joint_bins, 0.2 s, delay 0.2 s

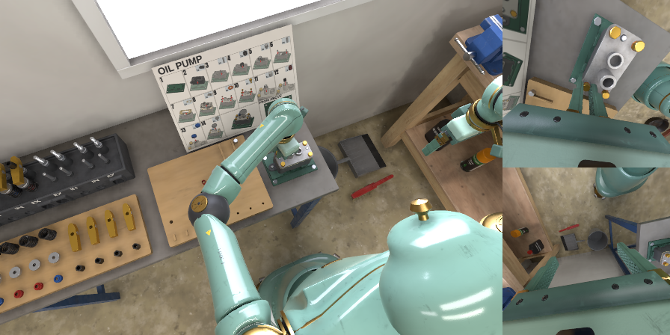R joints 59 93 -39 135 141 -120 84, 310 -381 236, 0 0 -100, 0 100 0, 110. L joints 76 6 -75 75 106 -119 -154, 506 -4 90, 0 1 -100, -98 -18 0, 12. Torso joints 327. Base. Camera 189 211 953, 33 -13 -94, -38 -93 0

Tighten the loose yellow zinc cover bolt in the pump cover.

128 128 128 128 128 128 129 255 130 129 125 128 130 131 158 62 128 128 128 128
